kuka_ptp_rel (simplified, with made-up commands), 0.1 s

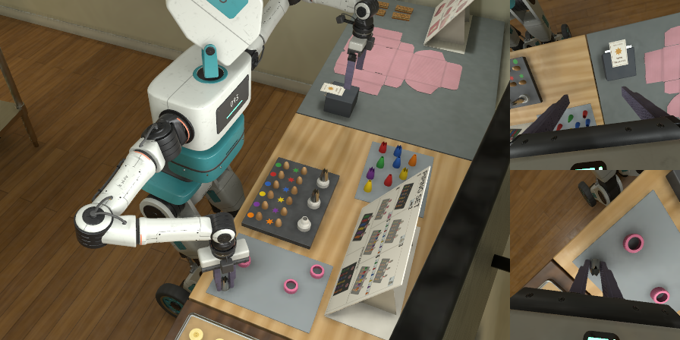R joints 105 90 -116 126 -97 81 -96, 320 -389 18, 0 -1 -100, 73 69 0, 26. L joints -11 116 20 97 116 -94 15, 390 459 233, 0 0 -100, 0 100 0, 128. Torso joints 295. Base. Camera 698 -1017 1223, -30 64 -71, 90 44 2

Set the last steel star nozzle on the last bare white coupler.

R: PTP_REL {A1 0.78, A2 -0.03, A3 1.27, A4 0.27, A5 1.22, A6 1.66, A7 -0.12}
R: GRIP(0.0)
